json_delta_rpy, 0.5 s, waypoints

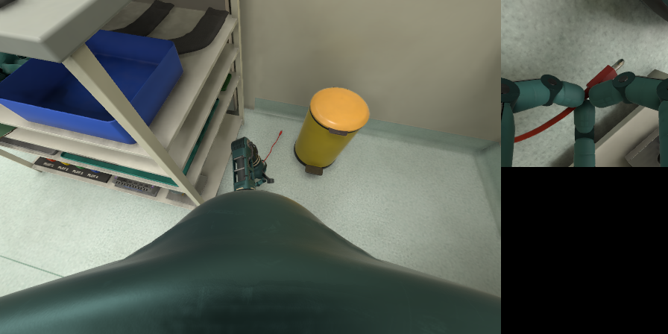R 404 -3 146, -35 14 -93, -16 96 21, 5, tips 0 -9 137, 12 7 134, -9 5 137. Base. Head 0 63. Camera 93 0 958, 45 0 -89, 0 -100 0

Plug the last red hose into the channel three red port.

{"arm": {"position": {"x": -0.3, "y": -0.1, "z": 122.8}, "rotation": {"roll": 0.0, "pitch": 0.1, "yaw": 0.0}, "grip": 0.00, "thumb": {"thumb_x": 0.0, "thumb_y": 4.0, "thumb_z": -2.5}, "index": {"index_x": 0.0, "index_y": 0.0, "index_z": 0.3}, "middle": {"middle_x": 6.1, "middle_y": -3.1, "middle_z": -4.3}}, "base": {"forward": 0.1, "left": 0.0, "turn_left": 0.0}, "head": {"pan": 0.1, "tilt": 0.0}}
